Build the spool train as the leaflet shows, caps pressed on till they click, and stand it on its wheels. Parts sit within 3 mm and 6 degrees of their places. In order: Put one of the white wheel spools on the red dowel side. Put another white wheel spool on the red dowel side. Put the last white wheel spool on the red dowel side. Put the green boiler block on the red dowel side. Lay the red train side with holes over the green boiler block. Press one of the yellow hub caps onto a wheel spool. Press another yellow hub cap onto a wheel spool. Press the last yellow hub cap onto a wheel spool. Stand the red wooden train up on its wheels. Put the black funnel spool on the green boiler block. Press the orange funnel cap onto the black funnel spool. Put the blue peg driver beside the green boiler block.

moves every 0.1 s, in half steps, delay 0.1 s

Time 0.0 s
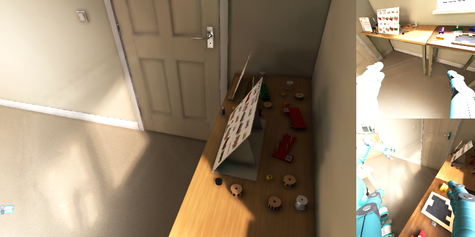C538 R431638228480542588597495525126t500425646i512574647m488574647e449685153 L345672349585549519512517402126t500575645i512426647m488426647e241694327

hold
R500496500 L500496500
R499486499e500486503 L500486500e504492502
R499472499e500474503 L499472499e507482502
R499460499501500499500e499462501 L499458499501500499500e504470502
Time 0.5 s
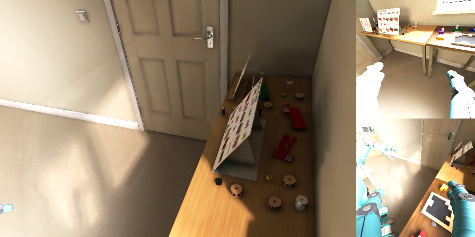C538 R430636227480542588597495525126t500425646i512574647m488574647e450683153 L345669349585549519512517402126t500575645i512426647m488426647e242693327

R499452499e500452500 L500450500e505460506
R499446499e500448500 L500446500e505454509
R499452499e497452500 L500452500500500500500e503458503
R500454500e494456500 L500454500e501458499
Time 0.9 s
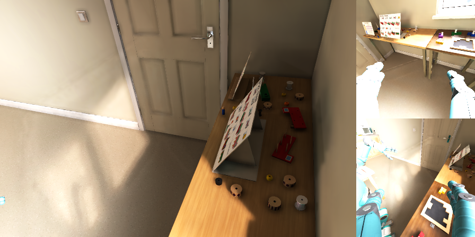C538 R430625227480542588597494525126t500425646i512574647m488574647e449673153 L345658349585549519512518402126t500575645i512426647m488426647e243685329

R499454499501500499500e494456500 L499454499e500458497
R499456499e493458498 L499454499501500499500e499456496
R499458499e493460498 L500458500e496458496
R499456499e493458498 L500456500e497456497
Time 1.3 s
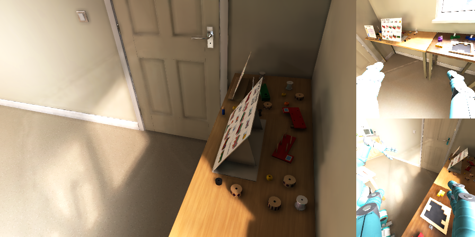C538 R430615227480542589597493525126t500425646i512574647m488574647e448663153 L344648349586548519512518402126t500575645i512426647m488426647e243675329

R499460499e489460497 L499458499e499456496
R499458499e487460495 L499458499e496456493
R500458500e485458495 L500458500e493452493
R500458500e482458492 L500458500e492450491
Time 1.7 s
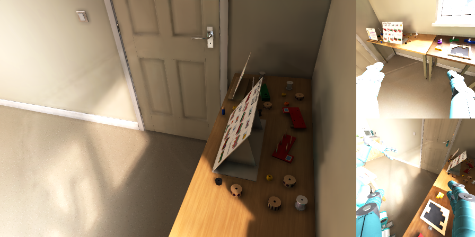C538 R429605226480541589597493525126t500425646i512574647m488574647e446654153 L344638349586548520512518402126t500575645i512426647m488426647e243666328

R501464501e478462491 L500464500e490452490
R504478504e473470489 L501478501499500501500e489458486
R505492506499500501500e479482490 L503494503497500503500e490470490
R505504506497500503500e490494493 L503508503497500503500e493486496
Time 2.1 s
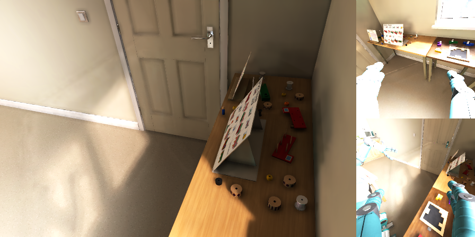C538 R430598227480542589597493525126t500425646i512574647m488574647e441646151 L344631349586548519512518402126t500575645i512426647m488426647e241655326

hold
R500498500
hold
hold
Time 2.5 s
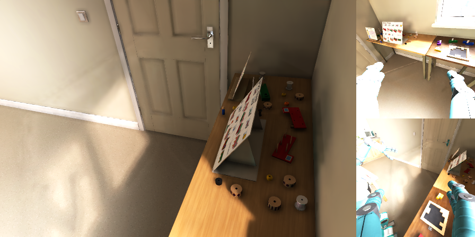C538 R431600228479543588597495525126t500425646i512574647m488574647e440646150 L345633349585550519512517402126t500575645i512426647m488426647e240654325

hold
B503502500
B508506499
B513510499
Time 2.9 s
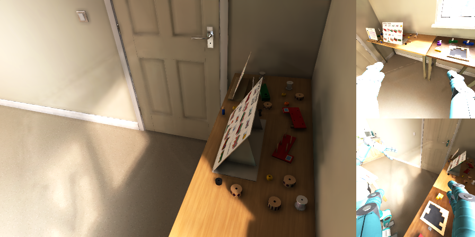C538 R431600228479542588597495525126t500425646i512574647m488574647e440645150 L345633350585549519512517402126t500575645i512426647m488426647e240654325

B518513499
B523516498
B528519498
R501498501 B532522498
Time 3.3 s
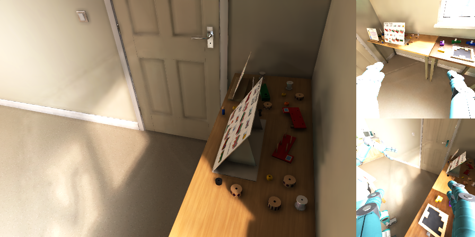C538 R433600238480542588597495524126t500425646i512574647m488574647e442645159 L348633360585549518511517402126t500575645i512426647m488426647e243654335

B535525497
B539528496
B542530497
B546532497
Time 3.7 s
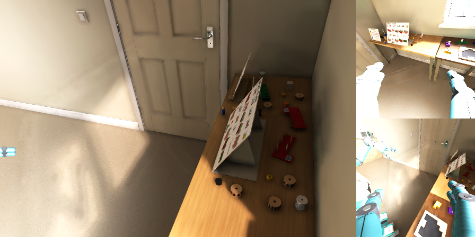C538 R438600256481542589597495524126t500425646i512574647m488574647e446645176 L354633379585549518510517402126t500575645i512426647m488426647e248653353

B549534496
B551535496
B553537496
B554538496
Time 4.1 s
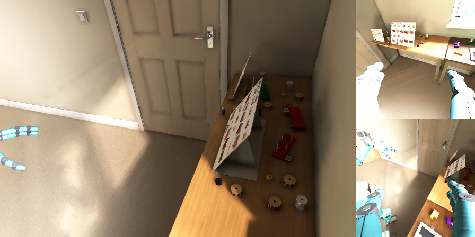C538 R444600280482542589597495523126t500425646i512574647m488574647e451645199 L362633404585549517509517402126t500575645i512426647m488426647e255653379

B555539496
B556539496
B556539495
B554538495
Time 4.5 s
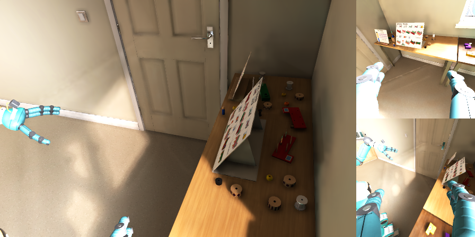C538 R452599307483542589598495521126t500425646i512574647m488574647e458645226 L371633432586549516508517402126t500575645i512426647m488426647e264653408

B554538496
B553537496
B551536496
B549534496
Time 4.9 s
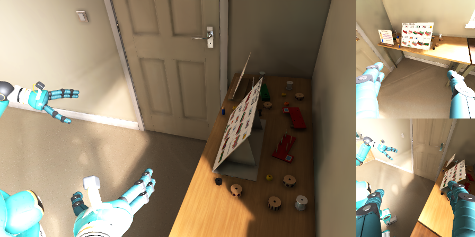C538 R460599333484542589598495520126t500425646i512574647m488574647e465645252 L380633459586549514507517402126t500575645i512426647m488426647e273653437

B546532497
B543530497
B539528497
B536526497
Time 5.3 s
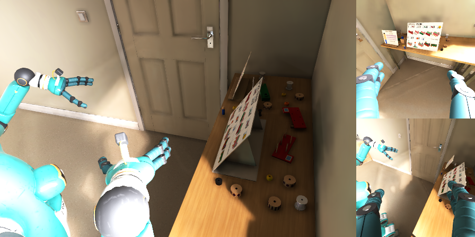C538 R467600355485543589598495519126t500425646i512574647m488574647e471645274 L388633482586549513506517402126t500575645i512426647m488426647e281653461

B532523497
B528519498
B523516498
B518513498
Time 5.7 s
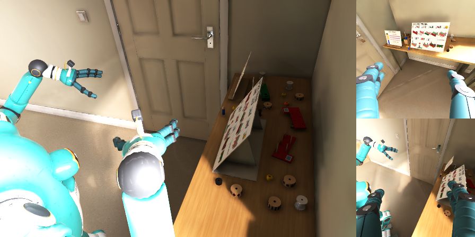C538 R471600370486543589598495518126t500425646i512574647m488574647e475645290 L394633498586549513505517402126t500575645i512426647m488426647e287653479

B513509499
B509506500
hold
B504502499
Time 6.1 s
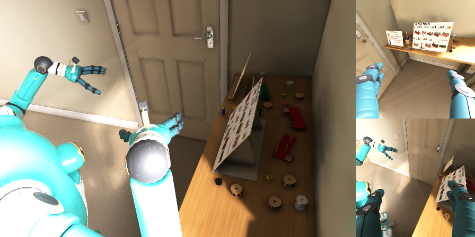C538 R473599376486542589598495518126t500425646i512574647m488574647e477645297 L396633503586549513505517402126t500575645i512426647m488426647e290653486

B508503497
B516507496
B523510495
B530513493
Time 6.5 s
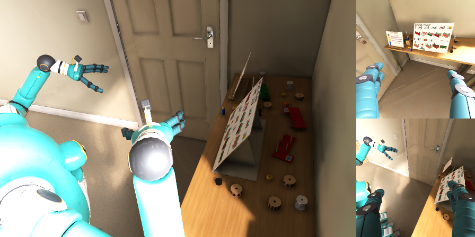C538 R475599378487542590598495517126t500425646i512574647m488574647e478645300 L399632506586549512504517402126t500575645i512426647m488426647e292653490

B536515491
B542517490
B547519489
B552522487
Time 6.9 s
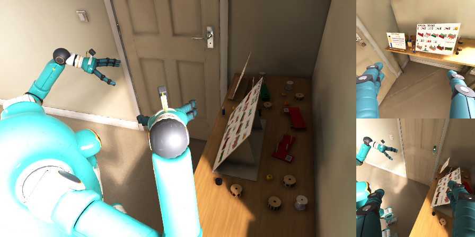C538 R484599391489542590599495514126t500425646i512574647m488574647e485645311 L412633521587549510501517401126t500575645i512426647m488426647e303653506

B556523486
B560524486
B562525485
B564526484
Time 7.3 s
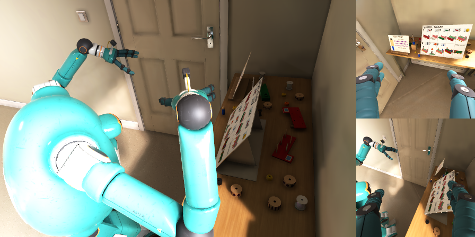C538 R499599409493542590599495510126t500425646i512574647m488574647e495645328 L432633542587549506497517401126t500575645i512426647m488426647e322653530

B565527484
B566527484
B566527484
B566527484
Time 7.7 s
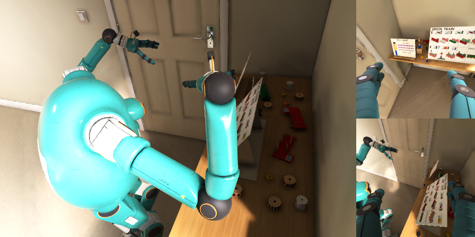C538 R516599429497542591600495505126t500425646i512574647m488574647e509645349 L456633565587549502492517402126t500575645i512426647m488426647e346653559

B564526485
B562525485
B560525486
B556523486
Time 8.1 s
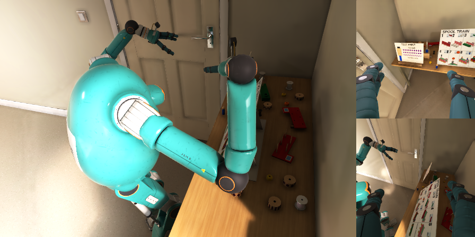C538 R534599448501542591600495501126t500425646i512574647m488574647e523645368 L480633586587549498488517402126t500575645i512426647m488426647e370653585

L500500500 B552521487
B547519489
B541517490
B535515491
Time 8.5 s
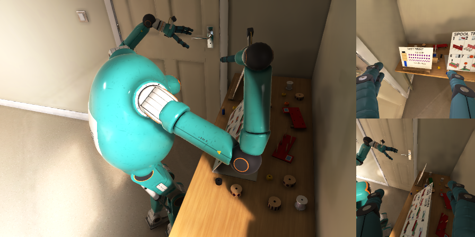C538 R549600462505543590600495497126t500425646i512574647m488574647e535645383 L500633603587549494484517403126t500575645i512426647m488426647e391653606

B529513493
B522510495
B516506496
B509504498
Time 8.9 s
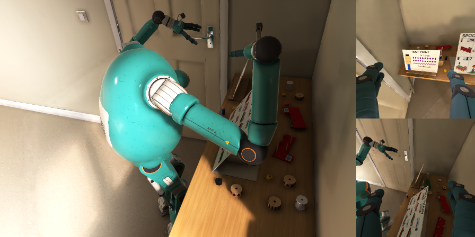C538 R557600470506543590600495495126t500425646i512574647m488574647e542645391 L511633611587549493482517403126t500575645i512426647m488426647e403653618

hold
hold
hold
hold
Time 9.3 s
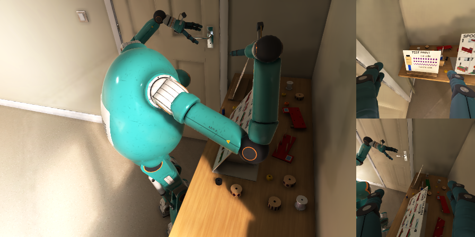C538 R557599470507542590600495495126t500425646i512574647m488574647e544645393 L512633612587549493482517403126t500575645i512426647m488426647e405653620

hold
hold
hold
R511488492492508509500t500502500i500498500m500498500
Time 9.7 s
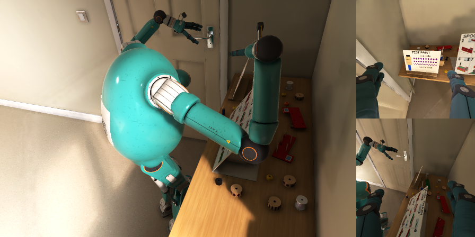C538 R558599470507542590600495495126t500425646i512574647m488574647e544645393 L512633612587549493482517403126t500575645i512426647m488426647e405653620

R527480485480516519500t500511500i500489500m500489500
R537492479467526523500t500512500i500488500m500488500
R540510477456534521500t500510499i500489499m500489499
R540520477450538516500t500507499i500490499m500490499e471382458
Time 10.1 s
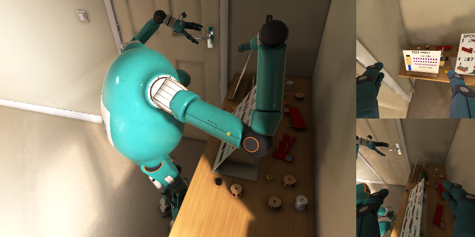C538 R564598467512559580598506481109t500436646i512562647m488562647e544633389 L512633612587549493482517403126t500575645i512426647m488426647e405653620

R537524479448542510500t500506500i500489500m500489500e460376461
R531528481451546505500t500506500i500488500m500488500
R530526480454548500500t500506500i500488500m500488500
R532532479461552496500t500508500i500488500m500488500e505448519
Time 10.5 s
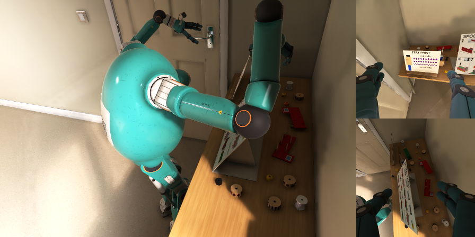C538 R571604461528584546586500449089t500444646i512549647m488549647e537608383 L512633612587549493482517403126t500575645i512426647m488426647e405653620

R534536480466556495500t500508500i500488500m500488500e509458521
R533540475478560494500t500509500i500495500m500495500e503474511
R533546473493562496500t500509500i500495500m500495500
R534544468508564498500t500509500i500496500m500496500
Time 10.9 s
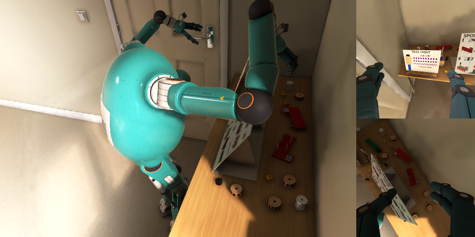C538 R579612456543590513557485419068t500453646i512538647m488538647e539600387 L512633612587549493482517403126t500575645i512426647m488426647e405654620

R534552468518562501500t500509500
R530548466525562500500t500503500i500497500m500497500
R527546467527560501500t500511498i500489498m500489498
R523548467527560501500t500502500i500499500m500499500
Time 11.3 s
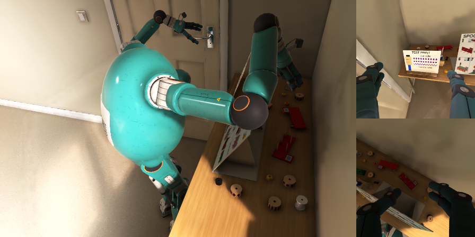C538 R586622448546589505514498401055t500462646i512534647m488534647e535600383 L512633612587549493482517403126t500575645i512426647m488426647e405653620

R522546469526560499500t500510498i500494499m500494499
R520546468526560499500t500499501i500505501m500505501
R519546467528560500500
R515546465528560500500t500496501
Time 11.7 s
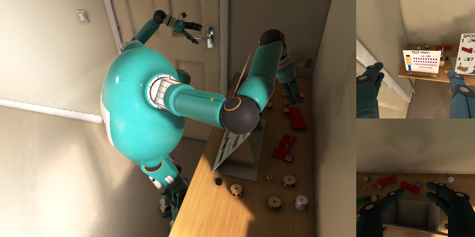C538 R591632441547588501469518406046t500468645i512531646m488531646e529599378 L512633612587549493482517403126t500575645i512426647m488426647e405653620

R512546466528560500500i500502500m500502500
R512546466528560500500
R511546465528562500500
R508546465527560497500
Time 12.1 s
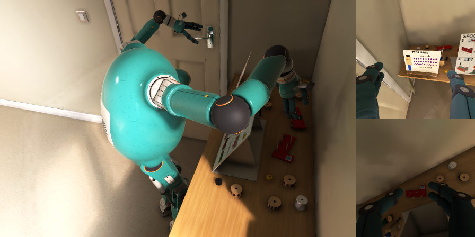C538 R594642434547588499433535434052t500465645i512534647m488534647e522596375 L512633612587549493482517403126t500575645i512426647m488426647e405653620

R506546464527560497500
R504546463527562497500
R503546465527560497500
R502548464527560497500
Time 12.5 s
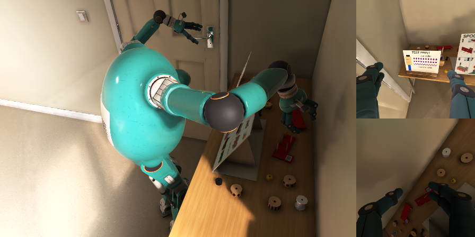C538 R596652426548588495414546479052t500465645i512534647m488534647e518592374 L512633612587549493482517403126t500575645i512426647m488426647e405653620

R502546464527560497500
R501546462528560495500
R498548462528560495500
R496548461526560494500
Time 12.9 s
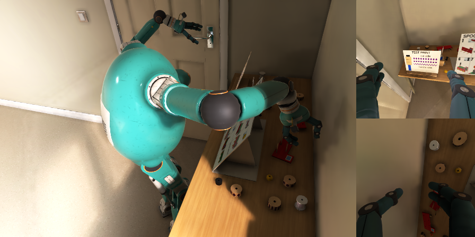C538 R596663418548588492416548527052t500465645i512534647m488534647e516590374 L512633612587549493482517403126t500575645i512426647m488426647e405653620

R495550460526562494500
R495550460528560495500
R495552460528560495500
R495552460529560502500
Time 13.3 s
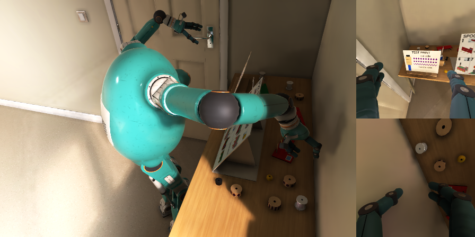C538 R596674409547588489441540570052t500465645i512534647m488534647e515590374 L512633612587549493482517403126t500575645i512426647m488426647e405653620

R495552460532556509500
R495552460535554515500
R495550460534552521500
R495552460531552527500
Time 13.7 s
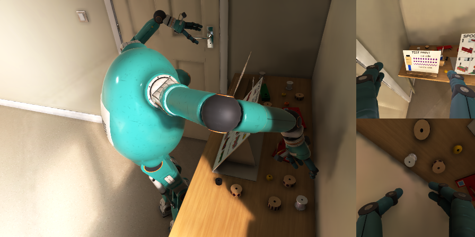C538 R594685401536593494474516595052t500465645i512534647m488534647e517592373 L512633612587549493482517403126t500575645i512426647m488426647e405653620

R494556462527552529500
R494556465521550528500
R495556468516546525500
R496552475508538518500
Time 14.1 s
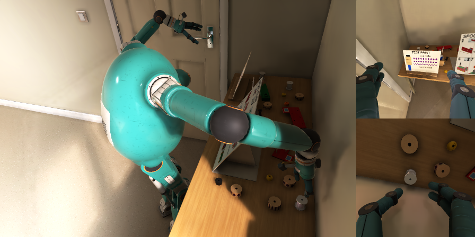C538 R593697393515599503510495599052t500465645i512534647m488534647e521601373 L512633612587549493482517403126t500575645i512426647m488426647e405653620

R495542484501528510500
R498528492500518504500
R499516497499510502500
R501508498
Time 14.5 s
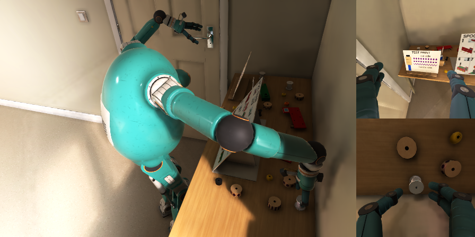C538 R592705390508600504529494595052t500465645i512534647m488534647e525608373 L512633612587549493482517403126t500575645i512426647m488426647e405653620

R500504500500502500500
hold
hold
hold
R502520501t500505500i500495500m500495500
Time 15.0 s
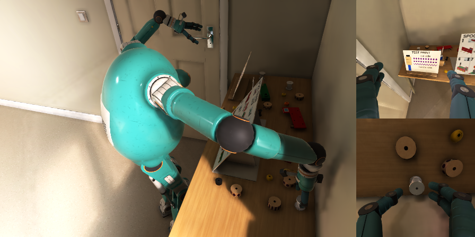C538 R592706390508600504531494595052t500465645i512534647m488534647e525609373 L512633612587549493482517403126t500575645i512426647m488426647e405653620

R504542500e514522503
R504550500t500505500i500495500m500495500
R505542503t500505500i500495500m500495500
R504520500499500497500t500505500i500495500m500495500
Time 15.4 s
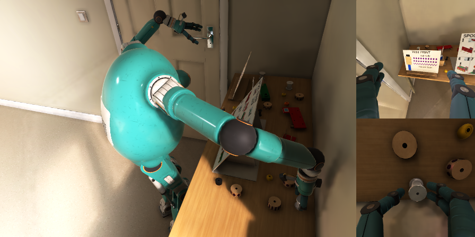C538 R592714390508600504531494595043t500469646i512530647m488530647e527614374 L512633612587550493482517403126t500575645i512426647m488426647e405654620

Rt500505500i500495500m500495500
Rt500505500i500495500m500495500
Rt500505500i500495500m500495500
Rt500505500i500495500m500495500
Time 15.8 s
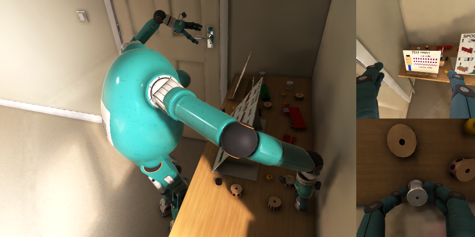C538 R593716390509600503531494595032t500475646i512524647m488524647e528616374 L512633612587549493482517403126t500575645i512426647m488426647e405654620

Rt500505500i500495500m500495500
Rt500505500i500495500m500495500
Rt500505500i500495500m500495500
Rt500500499i500495500m500499500
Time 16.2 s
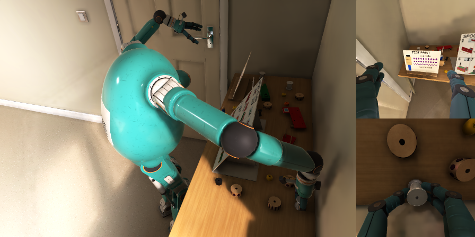C538 R593716390509600503531494595021t500481646i512519647m488519647e528615374 L512633612587549493482517403126t500575645i512426647m488426647e405654620

Rt500499500i500495500
Rt500505498i500498499m500496498
Rt500513496i500495498m500492497
Rt500515495i500494497m500490497
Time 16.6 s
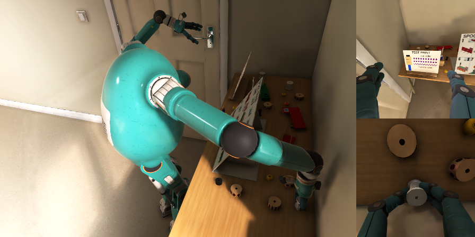C538 R593716390509600503531494595019t500480646i512515647m488518647e528615374 L512633612587549493482517403126t500575645i512426647m488426647e405654620

Ri500492497
Rm500489497
hold
R499496502i500491496m500488496
R501474503498498499500
